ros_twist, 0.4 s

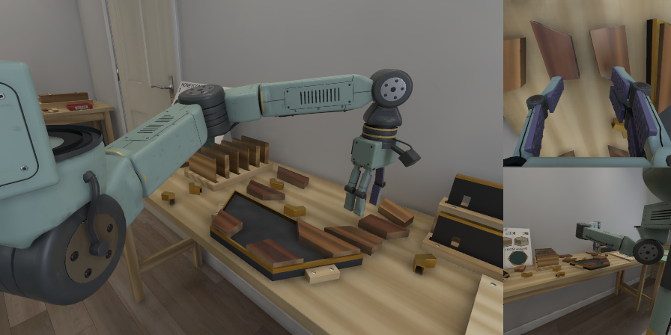R 754 -172 81, -1 0 -100, -95 32 1, 60. Camera 175 -309 377, 72 58 -38, 63 -78 2

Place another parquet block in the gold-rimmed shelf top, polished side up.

twist: {linear: {x: 0.244, y: -0.074, z: -0.032}, angular: {x: 0.01, y: 0.01, z: -0.41}}
gripper: {position: 0.060}
